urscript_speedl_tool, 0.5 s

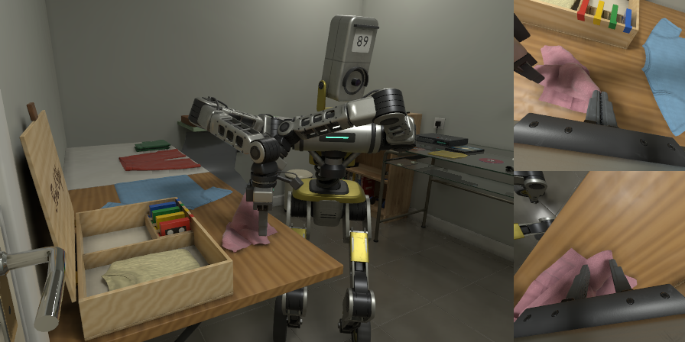R 19 382 813, -1 100 3, -7 3 -100, 36. L -17 324 972, -57 76 -29, -46 0 89, 2. Base. Camera 423, 0 27 96, 100 -1 0

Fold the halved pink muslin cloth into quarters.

speedl(in_tool([-0.002, -0.005, 0.018, 0.02, 0.00, -0.37]), a=5) # right
rq_move(171) # right
speedl(in_tool([0.000, 0.000, 0.000, 0.00, 0.00, 0.00]), a=5) # left
rq_move(245) # left
set_base([0.000, 0.000, 0.000])
